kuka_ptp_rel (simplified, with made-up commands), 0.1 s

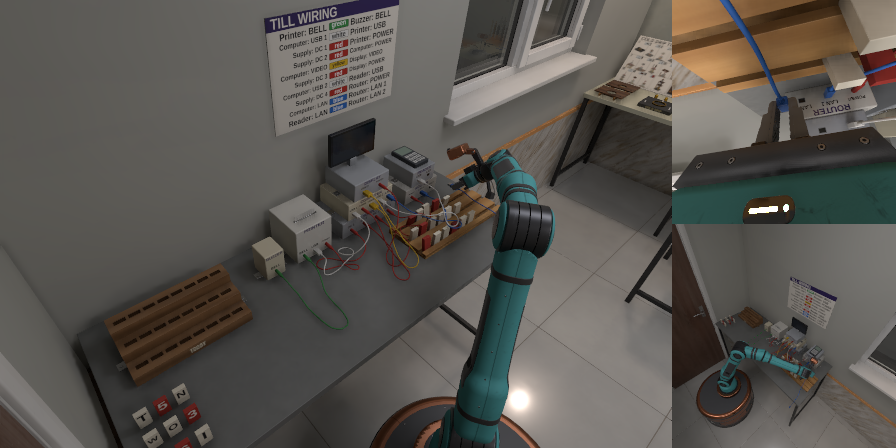R joints 38 19 91 45 54 -80, 810 -426 871, 63 23 -74, -33 94 0, 14. Camera -261 519 1807, 71 -29 -64, -38 -93 0

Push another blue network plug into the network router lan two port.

PTP_REL {A1 -0.63, A2 0.45, A3 -0.14, A4 0.09, A5 -0.63, A6 0.24}
GRIP(0.0)
